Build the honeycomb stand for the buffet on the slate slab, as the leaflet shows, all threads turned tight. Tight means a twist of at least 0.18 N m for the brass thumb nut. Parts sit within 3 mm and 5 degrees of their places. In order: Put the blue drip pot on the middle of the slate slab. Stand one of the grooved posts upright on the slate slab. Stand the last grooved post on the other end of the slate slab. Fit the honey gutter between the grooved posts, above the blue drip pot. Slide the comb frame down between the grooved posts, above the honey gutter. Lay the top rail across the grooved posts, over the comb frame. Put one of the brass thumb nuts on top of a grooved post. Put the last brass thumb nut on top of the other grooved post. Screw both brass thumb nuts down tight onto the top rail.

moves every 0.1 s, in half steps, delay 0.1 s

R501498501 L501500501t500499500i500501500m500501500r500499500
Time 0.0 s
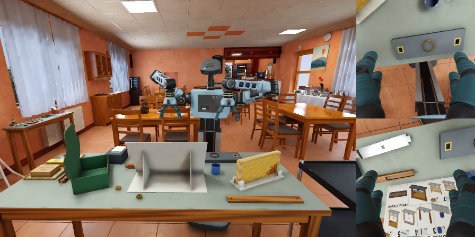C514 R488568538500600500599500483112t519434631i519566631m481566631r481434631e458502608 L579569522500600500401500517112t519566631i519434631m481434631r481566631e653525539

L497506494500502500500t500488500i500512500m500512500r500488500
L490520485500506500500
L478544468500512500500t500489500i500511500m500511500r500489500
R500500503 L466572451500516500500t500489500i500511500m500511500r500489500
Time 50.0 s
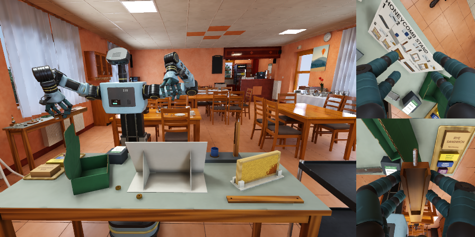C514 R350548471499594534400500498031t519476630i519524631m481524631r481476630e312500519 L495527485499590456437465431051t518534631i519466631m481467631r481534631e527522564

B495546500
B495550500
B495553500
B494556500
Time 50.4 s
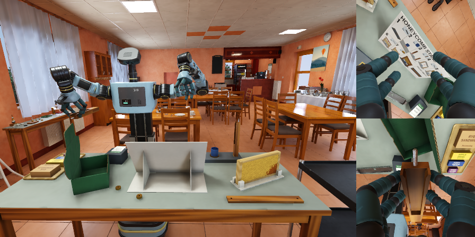C514 R370548473499594534400500498031t519476630i519524631m481524631r481476630e332500521 L515527487499590456437465431051t518534631i519466631m481467631r481534631e547522566

B494558499
B494560499
B494562500
B493564500
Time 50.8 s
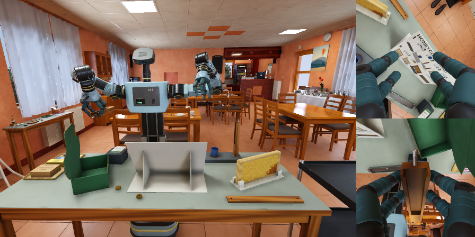C514 R396548476499594534400500498031t519476630i519524631m481524631r481476630e357500524 L540527490499590456437465431051t518534631i519466631m481467631r481534631e572522568

B493565499
B493565499
B493565500
B493565500
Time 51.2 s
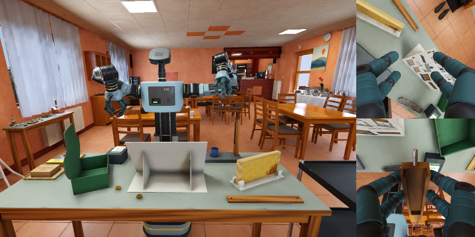C514 R424548479499594534400500498031t519476630i519524631m481524631r481476630e386500527 L569527492499590456436465431051t518534631i519466631m481467631r481534631e601522571

B494565499
B494564499
B494563500
B493561500
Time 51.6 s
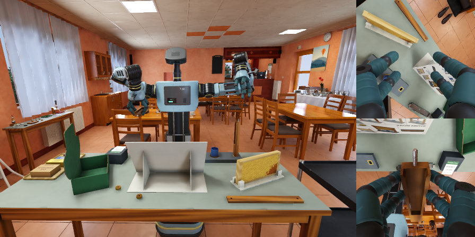C514 R456548482499594534400500498031t519476630i519524631m481524631r481476630e421500530 L601527495499590456436465431051t518534631i519466631m481467631r481534631e636522574

B494559500
B494557499
B494554499
B495551500
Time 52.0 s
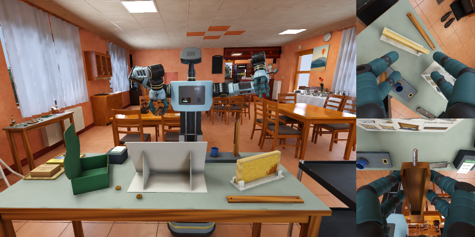C514 R479548484499594534400500498031t519476630i519524631m481524631r481476630e440500532 L623527497499590456436465431051t518534631i519466631m481467631r481534631e655522576

B495549500
B495545500
B496541499
B497537500
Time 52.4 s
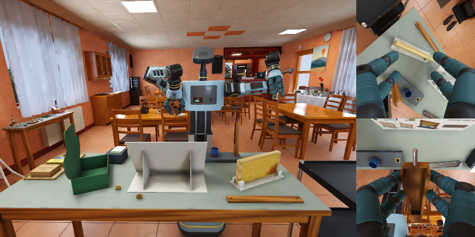C514 R500548486499594534400500499031t519476630i519524631m481524631r481476630e462500534 L645528499499590456436465431051t518534631i519466631m481467631r481534631e677522578

R494498503501500499500 B497533500
B497529500
B497524499
B498520500
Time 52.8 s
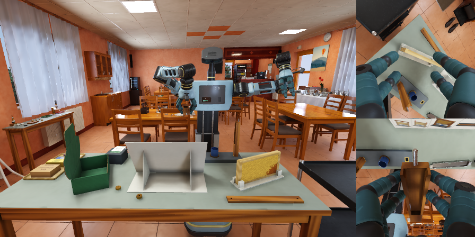C514 R515548488499594534400500499031t519476630i519524631m481524631r481476630e476500536 L660527500499590456436465431051t518534631i519466631m481467631r481534631e691522579

B498515500
B499510500
hold
R494500503
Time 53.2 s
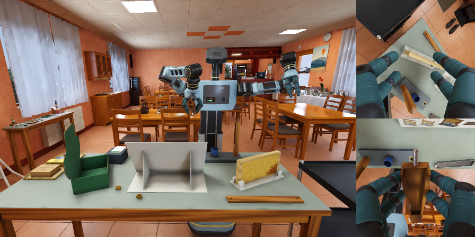C514 R522548489499594534400500499031t519476630i519524631m481524631r481476630e483500537 L667528501499590456436465431051t518534631i519466631m481467631r481534631e698522579

hold
hold
hold
hold
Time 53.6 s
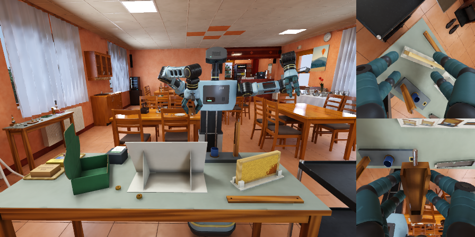C514 R521548488500594534400500499031t519476630i519524631m481524631r481476630e483500536 L666527501499590456436465431051t518534631i519466631m481467631r481534631e698522579

hold
hold
hold
R497502511494508500500
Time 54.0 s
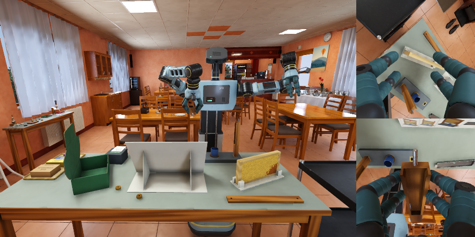C514 R522548489500594534400500499031t519476630i519524631m481524631r481476630e483500536 L666527501499590456436465431051t518534631i519466631m481467631r481534631e699522580

R501506523484516502500t500521493m500464481
R503512541472530504500
R504518556459542505500
R506522566452550507500
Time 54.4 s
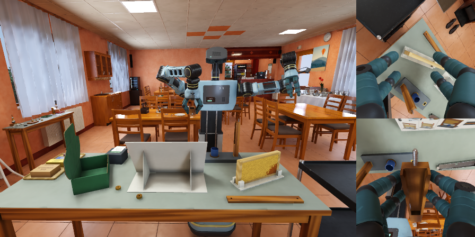C514 R522550492501597524400499509031t519476630i519524631m481524631r481476630e475498543 L666528501499590456436465431051t518534631i519466631m481467631r481534631e699522580

R509524569448554511500
R510526570449556516500
R513528570451556520500
R513530570453556524500e504460534
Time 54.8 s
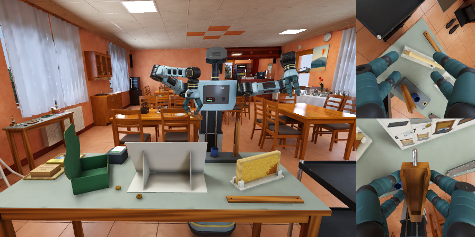C514 R523553501498600498407499536031t519476630i519524631m481524631r481476630e467496552 L666527501499590456436465431051t518534631i519466631m481467631r481534631e699522579

R513530570454558528500
R513530570457558534500
R515530569460558536500
R513530568463558539500
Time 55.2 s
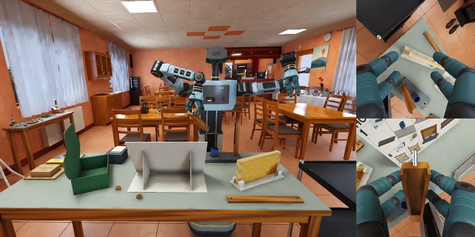C514 R525558511477594475423499564031t519476630i519524631m481524631r481476630e470488556 L666527501499590456436465431051t518534631i519466631m481467631r481534631e699522579

R513530565466558542500
R513530565470556546500
R513532565474556547500
R513532565477556550500e680508456
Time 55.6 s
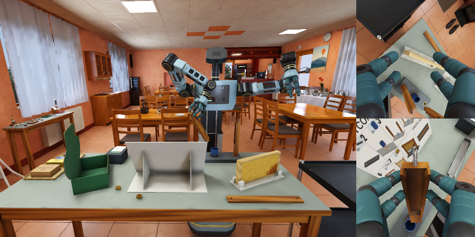C514 R527563522447579469448498586031t519476630i519524631m481524631r481476630e493479549 L666527501499590456436465431051t518534631i519466631m481467631r481534631e698522579

R512532563482556551500
R510534559484554551500
R510536556490550548500
R507548545494542538500
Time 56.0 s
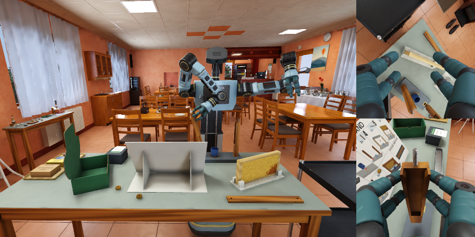C514 R528568532419556483478498598031t519476630i519524631m481524631r481476630e521482542 L666527501499590456436465431051t518534631i519466631m481467631r481534631e698522579

R505556535497532530500e573580464
R502558524498520520500e540578461
R499550516499512510500e522566468
R497534509
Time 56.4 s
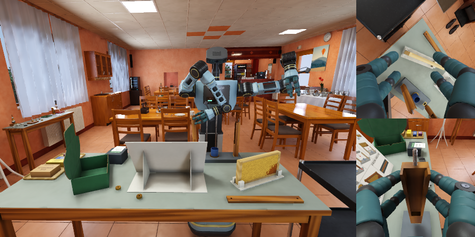C514 R529576538407538500499499600031t519476630i519524631m481524631r481476630e535494536 L666527501499590456436465431051t518534631i519466631m481467631r481534631e698522579

R497516506500502500500
hold
hold
hold
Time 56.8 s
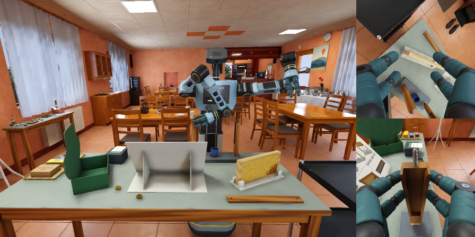C514 R529580539407536502502499600031t519476630i519524631m481524631r481476630e536499534 L666527501499590456436465431051t518534631i519466631m481467631r481534631e698522579

R499500501
R499500501499500501500
R500502500497500503500e501514493
R501504501499498504500e497520489
Re491522486
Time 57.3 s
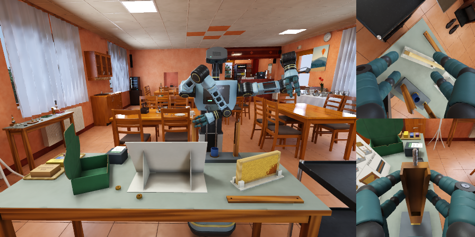C514 R530581539406535502502500600031t519476630i519524631m481524631r481476630e536499534 L666527501499590456436465431051t518534631i519466631m481467631r481534631e698522579

R499504501
R499504501
R497504503
hold
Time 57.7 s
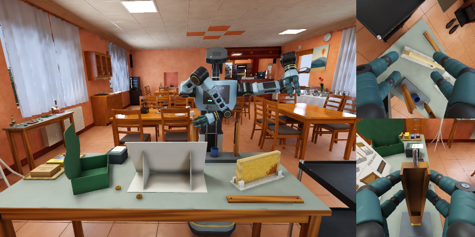C514 R530581539406534501501500600031t519476630i519524631m481524631r481476630e535502532 L666527501499590456436465431051t518534631i519466631m481467631r481534631e698522579

hold
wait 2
R497504500499502499500
R497508500
R496510502
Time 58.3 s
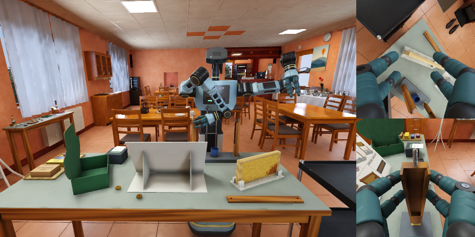C514 R530582539406534501501500600031t519476630i519524631m481524631r481476630e535503532 L666527501499590456436465431051t518534631i519466631m481467631r481534631e698522579

R497512503
R497512503
R499514501
R499514501e500520492
